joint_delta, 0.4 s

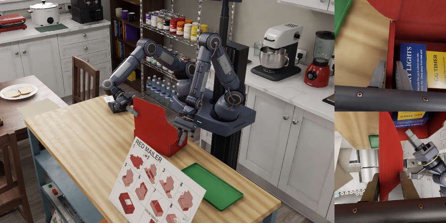R joints -8 55 -15 67 60 86 58, 560 -8 190, -19 92 -34, -98 -20 0, 35. L joints -51 43 -46 132 22 -13 3, 446 170 52, 56 11 -82, 20 -98 0, 18. Torso joints 559. Base. Camera 1497 1282 1075, -58 -66 -48, -76 65 2

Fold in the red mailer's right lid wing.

R499503501495500501503466 L423363406540475582444500 B500500500
